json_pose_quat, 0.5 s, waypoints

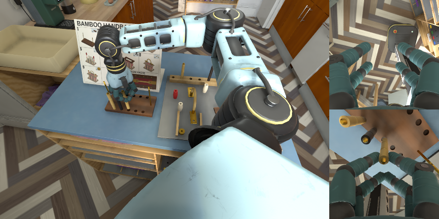R 460 -253 131, 0 2 -100, -28 -96 -2, 8, tips 18 -12 131, 19 12 131, -19 6 129, -19 -5 129. L 343 280 370, 0 0 -100, 0 -100 0, 40, tips 19 28 131, 19 -28 131, -19 -28 131, -19 28 131. Base. Head -51 54. Camera 100 -56 569, 37 -45 -81, -77 -63 0
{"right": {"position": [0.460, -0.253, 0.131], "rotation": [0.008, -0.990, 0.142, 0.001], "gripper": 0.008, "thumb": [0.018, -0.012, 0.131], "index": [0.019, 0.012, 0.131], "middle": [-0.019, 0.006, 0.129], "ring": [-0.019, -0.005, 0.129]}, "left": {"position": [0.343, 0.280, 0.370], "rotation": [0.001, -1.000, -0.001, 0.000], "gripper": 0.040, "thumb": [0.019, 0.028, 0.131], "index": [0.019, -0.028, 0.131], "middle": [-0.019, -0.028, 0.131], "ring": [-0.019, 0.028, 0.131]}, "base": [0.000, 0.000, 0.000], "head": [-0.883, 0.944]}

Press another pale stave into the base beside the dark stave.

{"right": {"position": [0.458, -0.251, 0.119], "rotation": [0.005, -0.990, 0.142, -0.002], "gripper": 0.000, "thumb": [0.018, 0.002, 0.125], "index": [0.018, -0.009, 0.120], "middle": [-0.019, -0.009, 0.121], "ring": [-0.019, 0.008, 0.121]}, "left": {"index": [0.019, -0.028, 0.132], "middle": [-0.019, -0.028, 0.132], "ring": [-0.019, 0.028, 0.132]}}
